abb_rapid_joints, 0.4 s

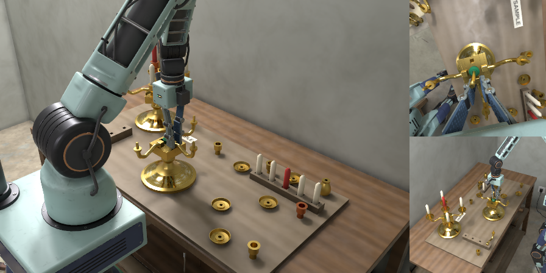R joints 8 39 42 113 -39 43 -33, 434 190 962, 0 -1 -100, 100 0 0, 15. Torso joints 442. Base. Camera -275 -616 1613, 62 60 -51, 70 -71 1
MoveAbsJ [8.4,39.0,42.3,113.1,-38.6,43.2,-33.1], vmax, fine, tool0;
g_MoveTo 15.0;
Set_torso [441.6];
Set_base [0.0,0.0,0.0];

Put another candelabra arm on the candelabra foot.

MoveAbsJ [8.3,39.1,42.1,113.1,-38.7,43.1,-33.0], vmax, fine, tool0;
g_MoveTo 26.2;
Set_base [-0.2,0.1,0.0];
